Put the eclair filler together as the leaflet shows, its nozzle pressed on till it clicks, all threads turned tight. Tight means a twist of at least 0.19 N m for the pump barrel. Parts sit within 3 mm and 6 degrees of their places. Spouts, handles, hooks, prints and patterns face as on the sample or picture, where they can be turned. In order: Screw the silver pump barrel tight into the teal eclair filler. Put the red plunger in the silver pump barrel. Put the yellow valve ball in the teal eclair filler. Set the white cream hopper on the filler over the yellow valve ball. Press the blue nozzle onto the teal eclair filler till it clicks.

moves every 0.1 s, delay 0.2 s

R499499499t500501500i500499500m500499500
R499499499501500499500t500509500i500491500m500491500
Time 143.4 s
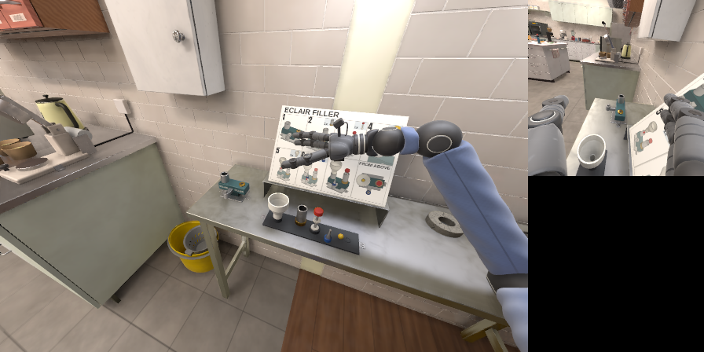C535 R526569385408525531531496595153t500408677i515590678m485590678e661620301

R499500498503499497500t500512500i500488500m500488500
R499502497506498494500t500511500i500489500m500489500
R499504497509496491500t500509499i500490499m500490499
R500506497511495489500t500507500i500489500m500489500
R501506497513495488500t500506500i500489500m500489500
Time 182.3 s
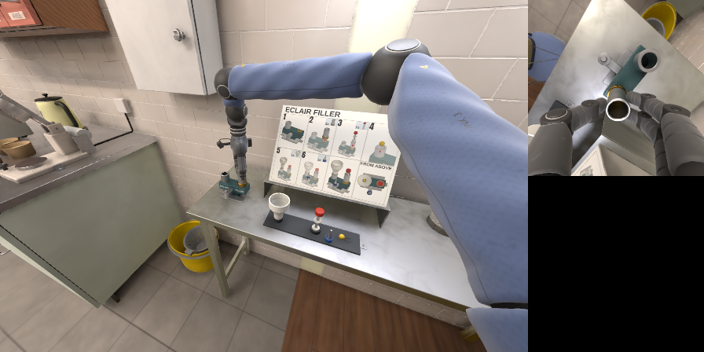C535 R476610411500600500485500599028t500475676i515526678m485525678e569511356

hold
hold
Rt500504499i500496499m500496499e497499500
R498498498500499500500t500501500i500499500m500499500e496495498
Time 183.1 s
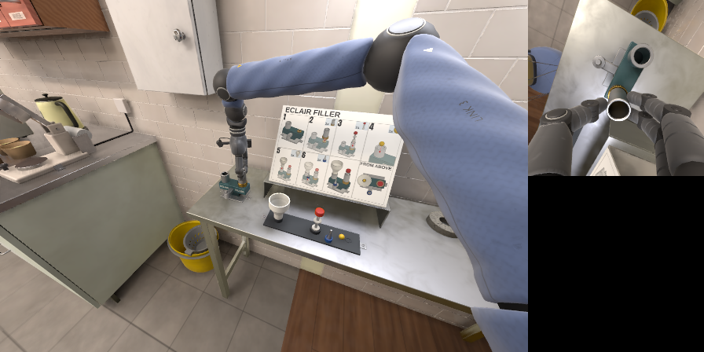C535 R476610411500600500496500600031t500474676i515528678m485527678e567504354

R500499499500460500500t500495500i500503500e495489495
R500499500500452500500t500496500i500502500
R500499500500449500500e492484493
R500499500500448500500
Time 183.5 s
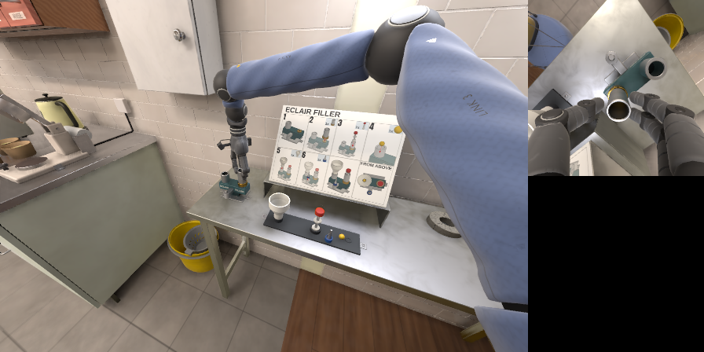C535 R476610411500600500460500592040t500469676i515531678m485531678e566500352

R500498500500447500500
R499499500500448500500e489484491
R499499500500448500500
R499498500501448500500
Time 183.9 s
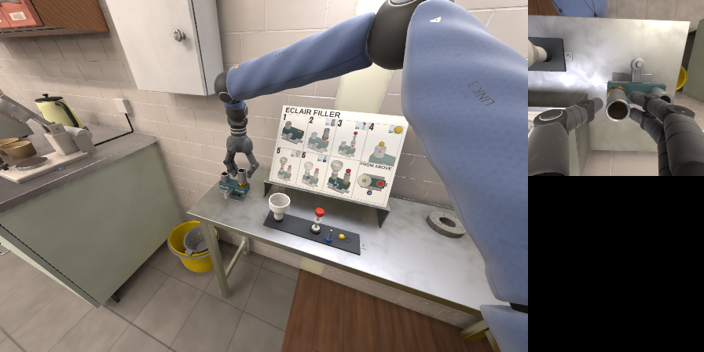C535 R477610412500600500404500530043t500467676i515532678m485533678e563493349

R499498500501447500500e485483490
R499499500500446500500
R498498500500445500500e481483488
R498499500500445500500
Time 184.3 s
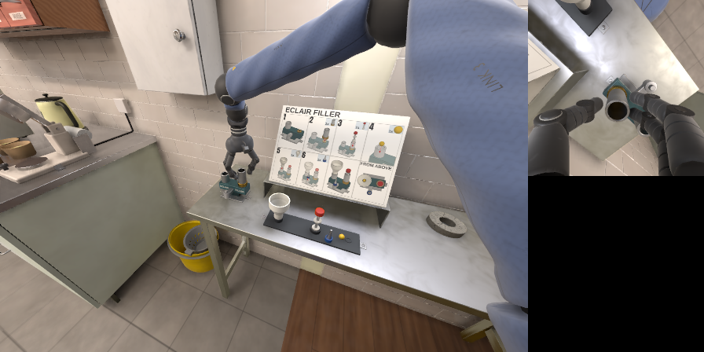C535 R477610412500600500411500454043t500467676i515532678m485533678e558485344

R498499500500446500500
R498499500500446500500e479485488
R498499500501445500500
R498498499501445500500
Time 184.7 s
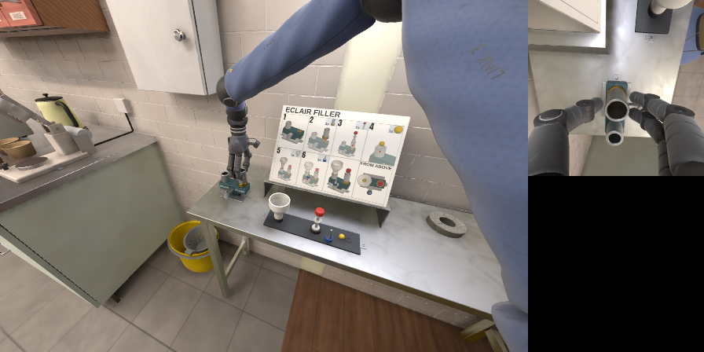C535 R476610413500600499472499404043t500467676i515532678m485533678e550477338

R498498498500445500500
R498499499500445500500e476490487
R498499499500447500500
R498498498500449500500
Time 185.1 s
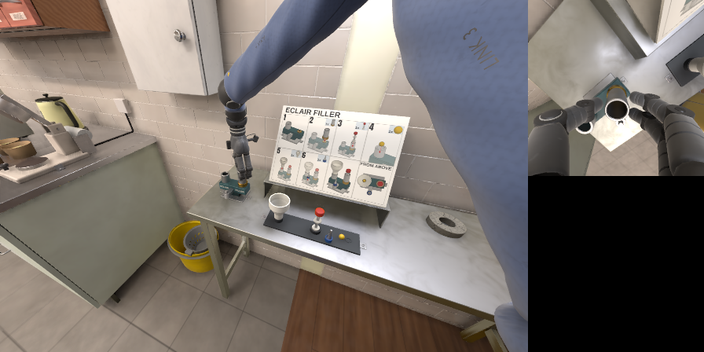C535 R476610413500600500551500414043t500467676i515532678m485533678e541470332

R499498498500450500500
R499499498500452500500e493500498
R499499498500453501500e502503503
R499500498500452501500e503503504
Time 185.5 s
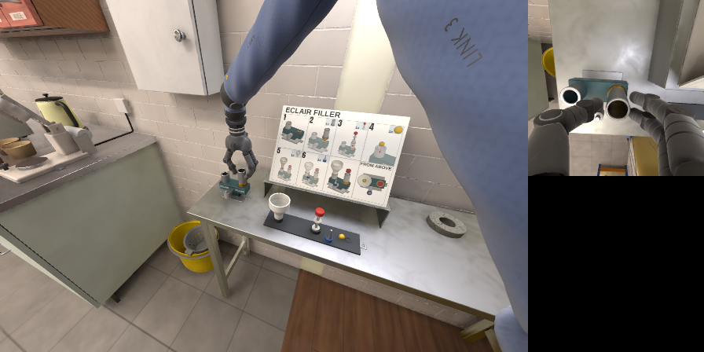C535 R476610413501600500596499473043t500467676i515532678m485533678e532465326

R500499497500452500500e501502503
R500499497500453500500e500503503
R500498498500453500500e500503502
R500498498500456500500t500504500i500495500m500494499e503504504
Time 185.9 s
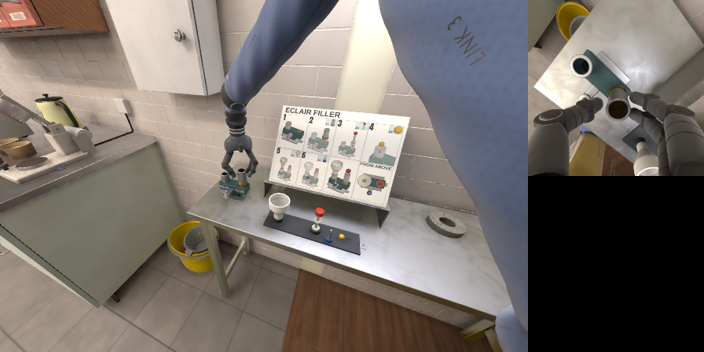C535 R475610412500600500591500542043t500467676i515532678m485533678e532465325

R500498498500461500500e509506508
R500499499500473500500m500494500e511508510
R500500499500488500500t500504500i500499500m500495500e509508510
Ri500501500m500500501
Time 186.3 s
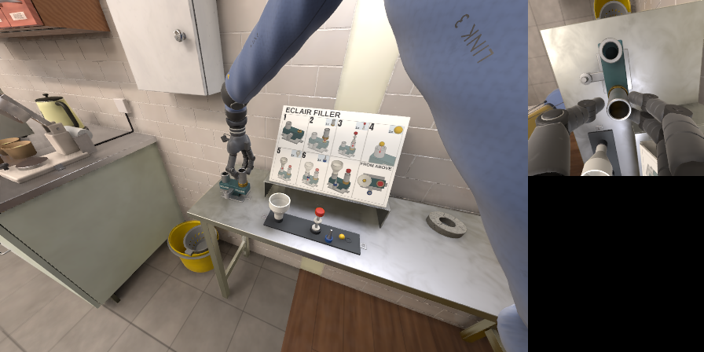C535 R476610412500600500555500583037t500469676i515529678m485529678e534465326

R499498499500501499500t500504501i500501500m500501500e502505505
R498498499500508499500t500504501
R498499499500521500500
R499500500500534500500
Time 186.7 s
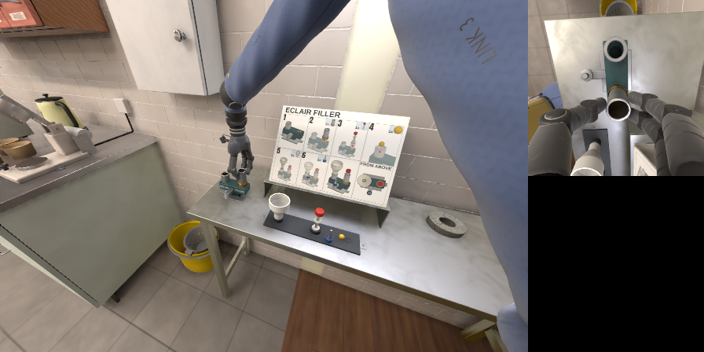C535 R476610412500600500547500588032t500474677i515529678m485528679e537467328

R499500500500545500500t500503499i500497500m500495499
R499499500501552500500t500506497i500495498m500493498
R499499501501553500500t500509496i500493498m500492498
R499498501500553500500
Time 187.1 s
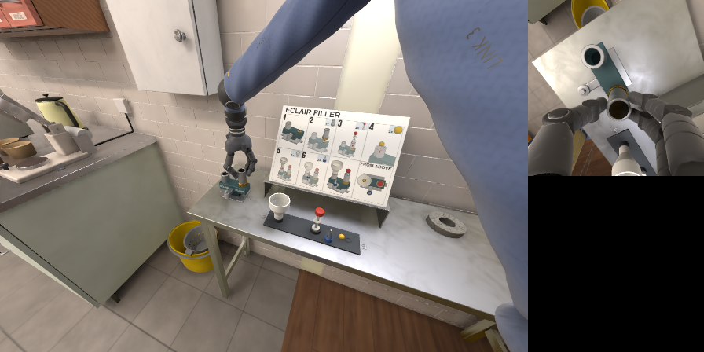C535 R476610412500600500586500550030t500475677i515528678m485527678e542470332

R499498500500554500500t500509497i500494499
R500498500500554500500e513520515
R500498500500554500500
R500498500500553500500
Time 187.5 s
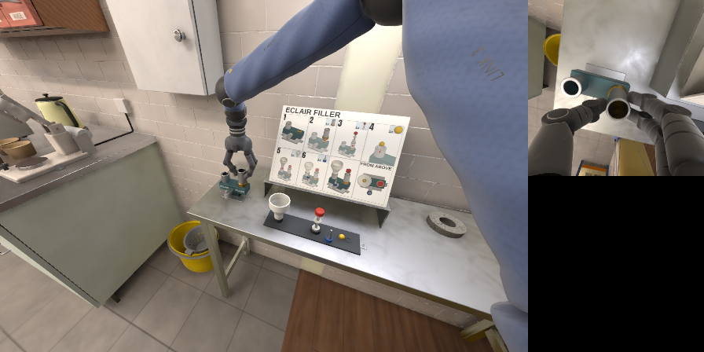C535 R476610412500600500596500473028t500476676i515527678m485526678e551478339

R501498500500553500500
R501498499500554499500
R501498499500554500500e508520512
R501499498500554500500
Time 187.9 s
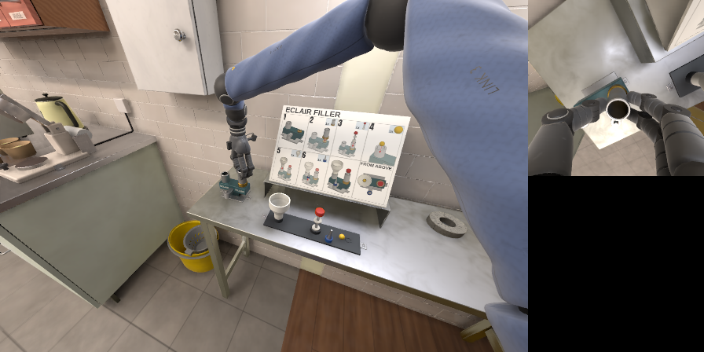C535 R476610413500600500549500413028t500475677i515526678m485525678e558486344

R501498498500554500500
R501499498500553500500
R501499497500552500500e506520510
R500498497499551500500
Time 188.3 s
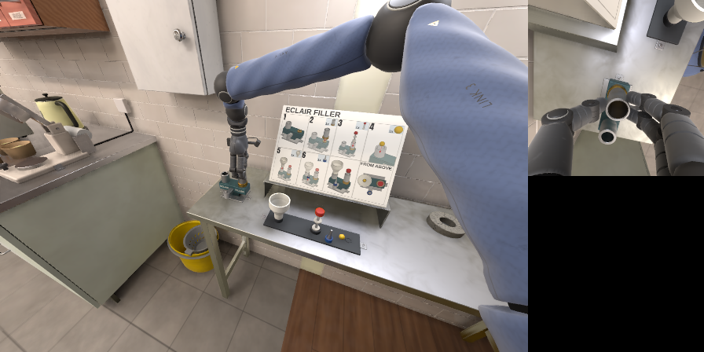C535 R476610413500600500472500404028t500475677i515526678m485525678e563494349

R500498496499551500500
R500498496500551500500e503518508
R499499496500551500500e502516507
R499498496500551500500e501516507
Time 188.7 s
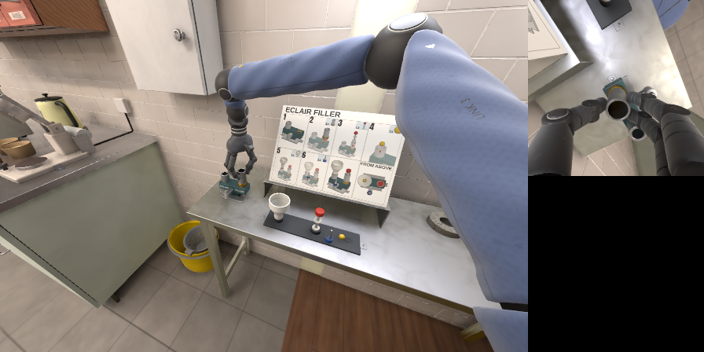C535 R477610413500600500413500450028t500475677i515526678m485525678e567502353

R498498496500550500500e501517507
R498499496500548500500e500518507
R497499496500546500500e499516506
R497498497500544500500e496507503
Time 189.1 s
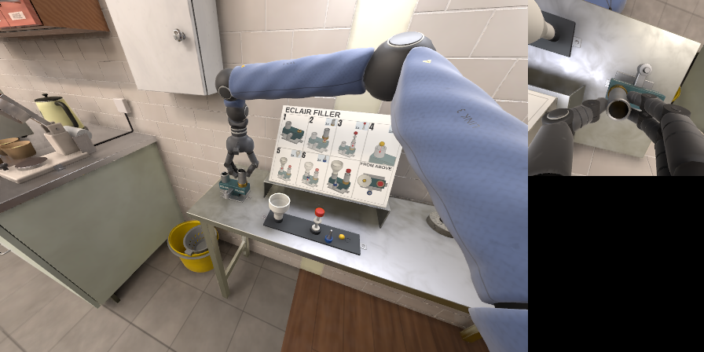C535 R477611412500600501403500522028t500476676i515527678m485526678e569508355

R496498497499541500500e492488496
R496499497500536500500e489475491
R497498498500526500500e490478492
R498498498500512500500
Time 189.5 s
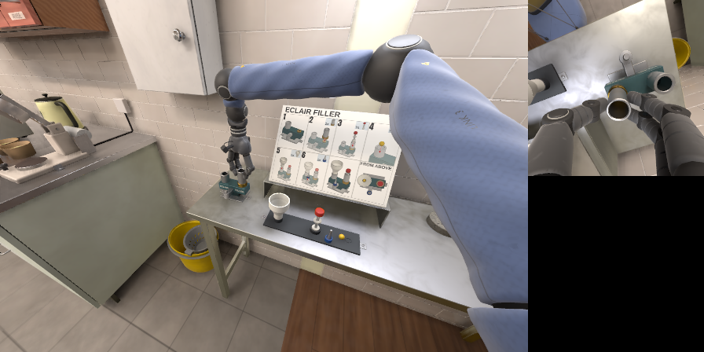C535 R477611412500600500435500576028t500476676i515527678m485526678e569509355

hold
hold
hold
R498499499500508500500t500513496i500490497m500489497e495493497
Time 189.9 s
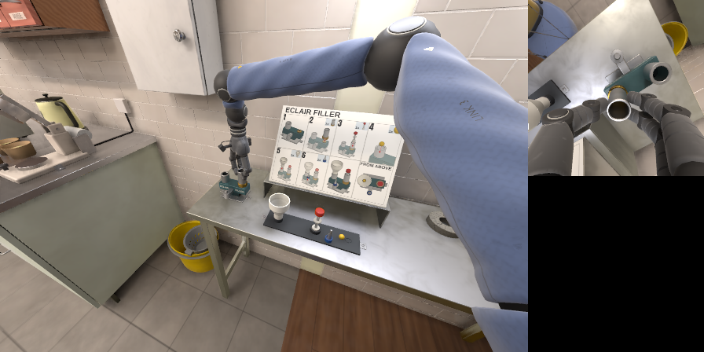C535 R477611411500600500448500586028t500476676i515527678m485527678e567503353

R497499499500517500500t500518493i500486495m500484495e491484493
R497498499500524500500i500486495e492489495
R497498499500528500500t500519493i500486495
R498498499500527500500e501509504
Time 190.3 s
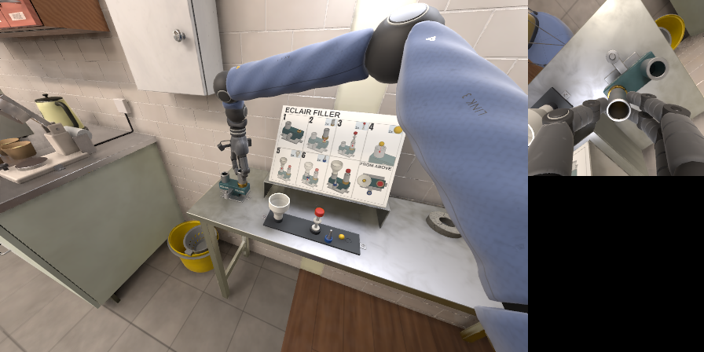C535 R476611412500600500462500593027t500477676i515526678m485526678e565499352

R498498499500522500500
R498498499501512500500
R499498499501505500500
hold
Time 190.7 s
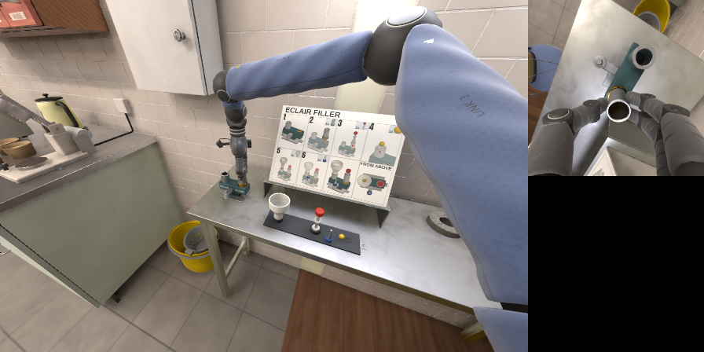C535 R476611411500600500496500600026t500477676i515524677m485527678e565500352

hold
R500498499500500500500t500514495i500491497m500487496
Rt500505499i500497499m500496499
R500498499500500500500t500499500i500501500m500501500
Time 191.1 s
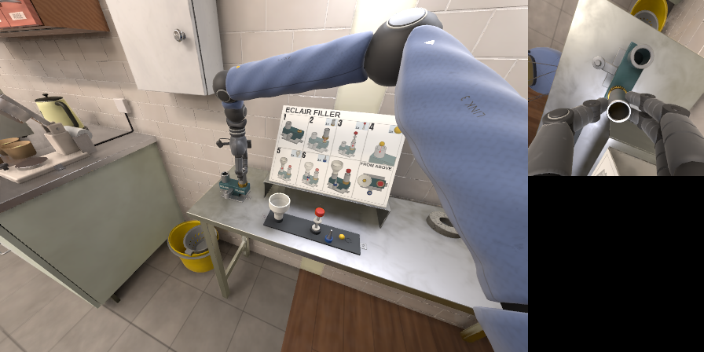C535 R476611411500600500497500600026t500477676i515524677m485527678e566501352

R500498499500497500500t500498500i500502500m500502500
R500499499500486500500t500497500i500503500m500503500e497496498
R500499499500473500500t500496500i500504500m500504500
R500498499500461500500t500491500i500507500m500505500
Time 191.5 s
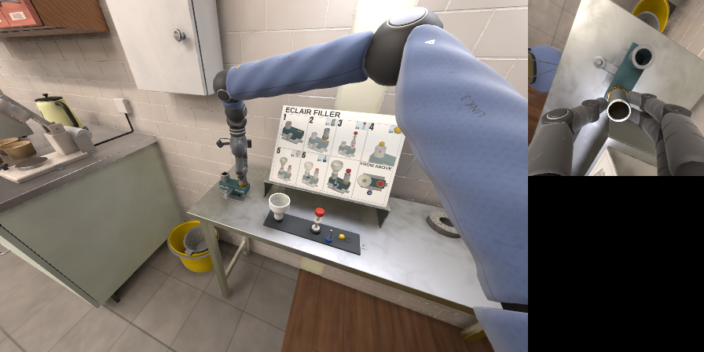C535 R476610411500600500492500600031t500475677i515527677m485529678e566501352

R500499499500452500500m500502500e491485493
R500499500500448500500t500495500i500502501
R499498500500448500500e488483491
R499499500500448500500
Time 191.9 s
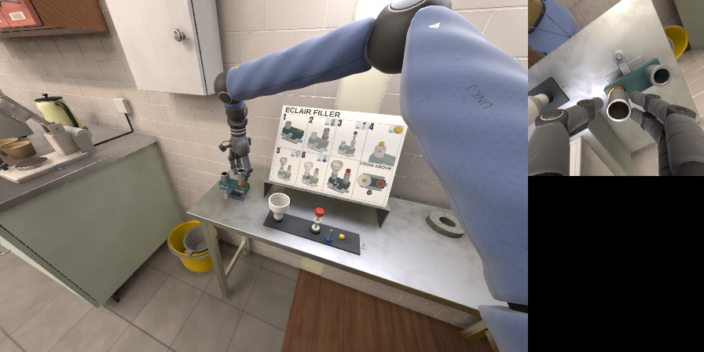C535 R477611412500600500436500577045t500466677i515533678m485533678e564495350

R500499500501447500500i500499500e487483490
R500499500501446500500
R499498500500446500500e484483489
R499498501500446500500
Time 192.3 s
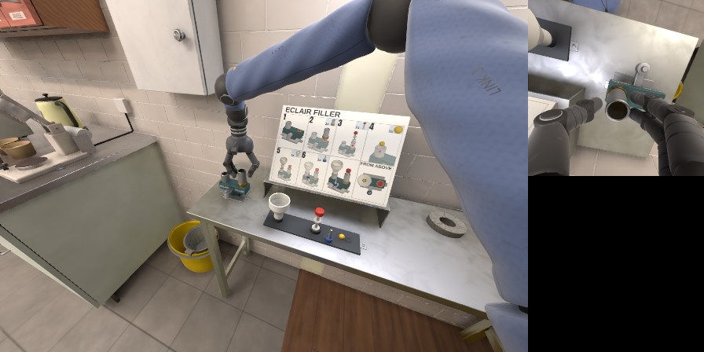C535 R477610412500600500400500510044t500466677i515532678m485533678e559486345

R499499501500445500500e481484489
R498500500500445500500
R498498500500445500500
R498499499500445500500e478486487
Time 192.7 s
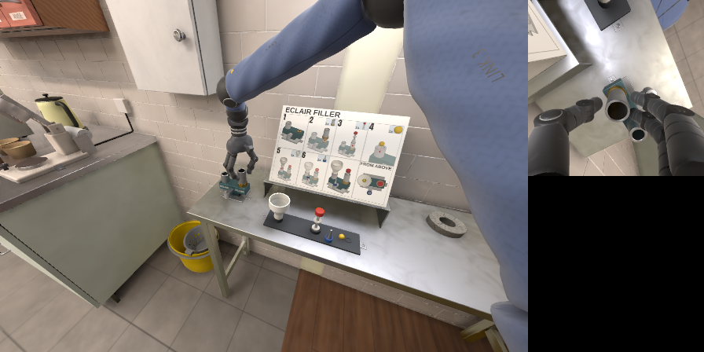C535 R477611413500600500424500435044t500466677i515532678m485533678e552479340

R498498500501445500500
R497498499501445500500
R498499499500446500500e477491488
R498499499500447500500
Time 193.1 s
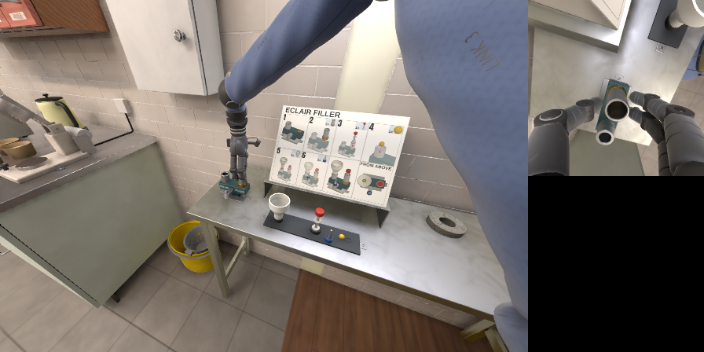C535 R476611413500600500496500400044t500466677i515532678m485533678e543471333

R498499499500448500500
R499498498500450500500e485497493
R499499498500451500500e493500498
R499499498500452501500e499502502
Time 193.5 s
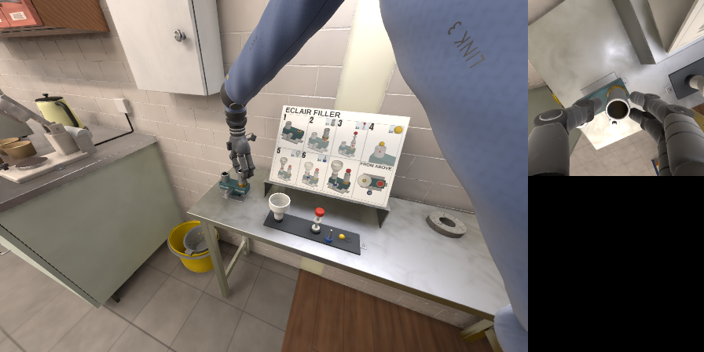C535 R476611413501600500567499426044t500466677i515532678m485533678e534467327

R499499498500453500500e500503503
R499499498500453500500e500503503
R499499497500452500500e500503503
R500499497500452500500e500503502
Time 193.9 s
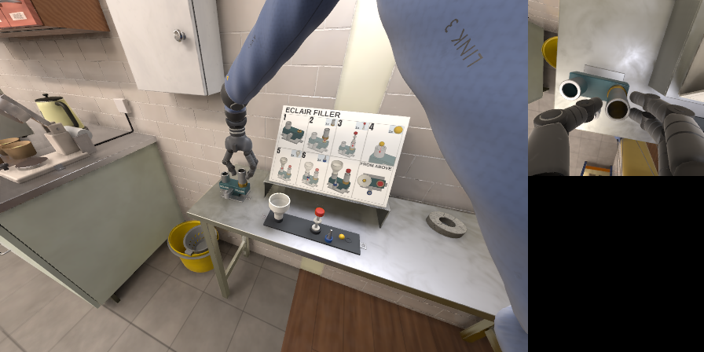C535 R475610413500600500599500488044t500466677i515532678m485533678e532466326

R499499497500452500500e500503502
R500498498500452500500e500503503
R500498499500455500500t500505500i500495500m500495500e503503504
R500499499500460500500e508506508
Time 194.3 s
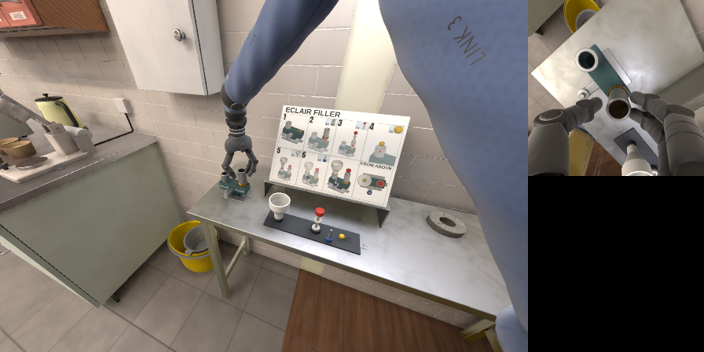C535 R476610412500600500583500556044t500466677i515532678m485533678e532465325

R500499498500470500500t500505500i500495500m500495500e511508510
R500499499500485500500t500505500i500495500m500495500e510508509
Rt500505500i500499500m500495500e507507508
Rt500505500m500500499e506507508
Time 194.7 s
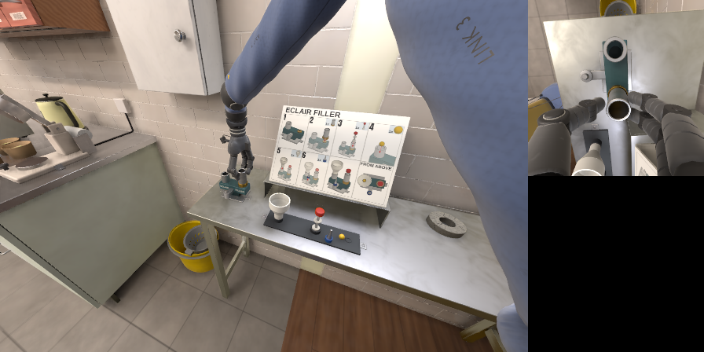C535 R476610412500600500545500589035t500471677i515528678m485528678e535466327

R498499498500504500500t500501500i500498500m500499500e509509510
R498499499500512500500t500506498i500493498m500494498e517515515
R498499499500519500500t500512495i500487496m500487496e524521521
R499499499500526500500t500519492i500483494m500481494e529527526
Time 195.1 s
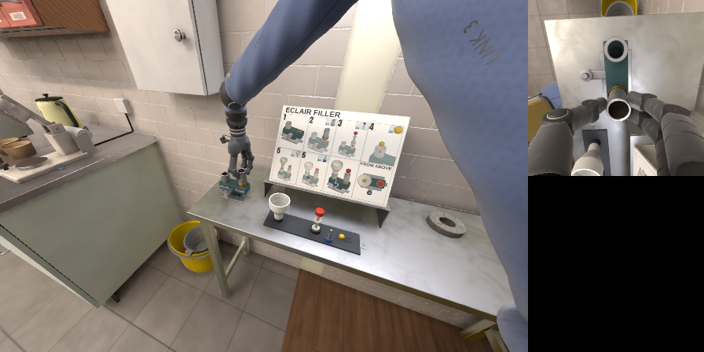C535 R476610412500600500548500588031t500474677i515528679m485528678e539468330

R499499499500529499500e523525522
R499498499500526499500t500517494
R500498498500519499500i500488496
R500498497500511500500i500490497m500481494
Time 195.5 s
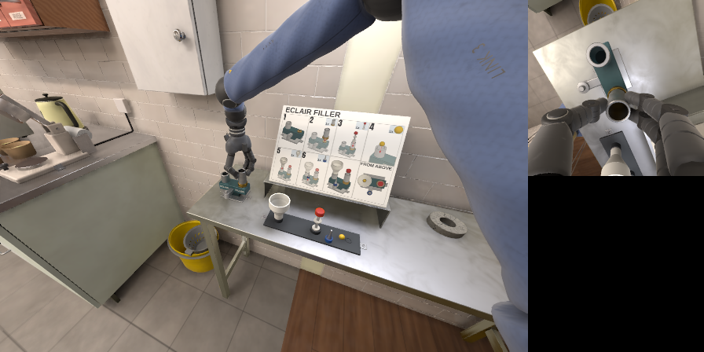C535 R475611412500600500576500565026t500476676i515523677m485527678e550476337

R501498496
hold
hold
Rt500510496i500495498m500488496
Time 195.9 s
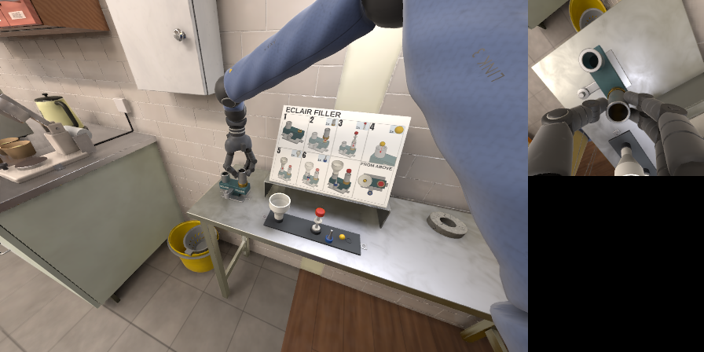C535 R475611412500600500583500556026t500476676i515521677m485527678e552478339

R501498495500500499500t500502500i500499500m500498500
Rt500499500i500501500m500501500
R501497496500500500500t500498500i500502500m500502500
R501493496t500497499i500503499m500503499
R501486497t500501500i500498499m500500499
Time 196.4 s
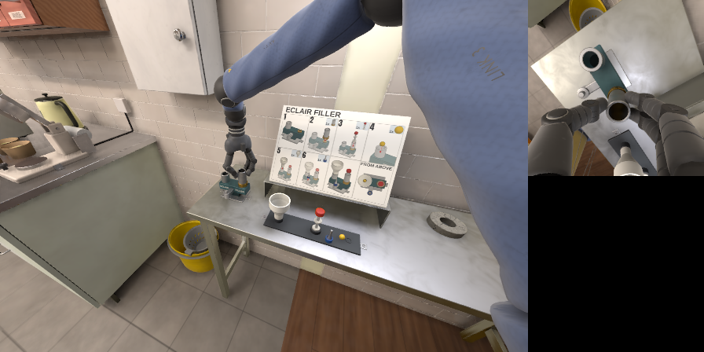C535 R475610412500600501583500556030t500474676i515524678m485529679e552478339

R502480496500502499500t500494500i500505499m500506500
R505478493501505498500t500494500i500506499m500503500
R512481487503509496500t500493500i500507500
R518485482505512494500i500504500
